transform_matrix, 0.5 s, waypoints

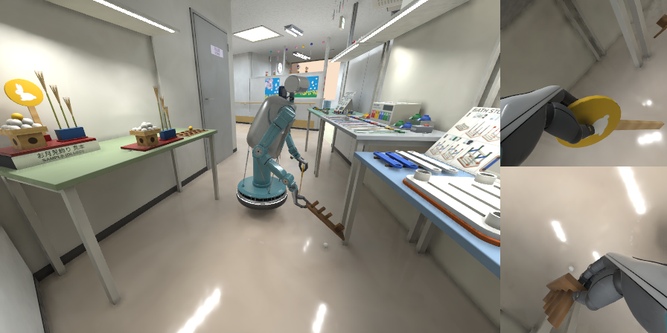R 357 -380 327, 93 -16 -33, -33 -1 -94, 8, tips 15 37 124, 21 59 124, 5 60 125. L 383 192 346, 4 -4 -100, -98 18 -5, 3, tips 15 -36 124, 24 -54 125, 3 -55 125. Base. Camera 145 -1499 1036, -15 92 -37, 99 16 -1
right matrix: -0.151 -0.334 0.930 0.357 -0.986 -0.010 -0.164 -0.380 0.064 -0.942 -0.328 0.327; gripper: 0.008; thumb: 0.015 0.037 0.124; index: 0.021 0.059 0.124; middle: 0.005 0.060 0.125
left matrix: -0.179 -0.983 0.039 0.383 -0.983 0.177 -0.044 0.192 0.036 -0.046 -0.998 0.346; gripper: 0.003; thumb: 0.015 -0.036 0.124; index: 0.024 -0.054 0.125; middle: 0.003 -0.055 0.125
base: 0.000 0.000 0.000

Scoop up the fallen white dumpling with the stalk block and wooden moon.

right matrix: -0.152 -0.324 0.934 0.358 -0.986 -0.012 -0.165 -0.380 0.065 -0.946 -0.317 0.328; gripper: 0.000; thumb: 0.018 0.068 0.109; index: 0.020 0.046 0.120; middle: 0.004 0.048 0.120
left matrix: 0.142 -0.986 -0.084 0.411 -0.989 -0.145 0.034 0.235 -0.046 0.079 -0.996 0.321; gripper: 0.000; thumb: 0.018 -0.059 0.115; index: 0.020 -0.040 0.119; middle: 0.004 -0.046 0.122
